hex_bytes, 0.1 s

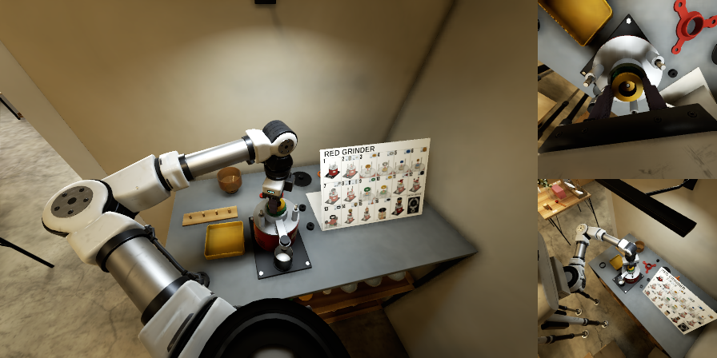R 22 451 370, 0 100 0, 32 0 95, 50. Base. Head 4 44. Camera 632, 0 69 72, 100 0 0

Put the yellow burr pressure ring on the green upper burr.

8047FF82280A81881DA2C800800800800800
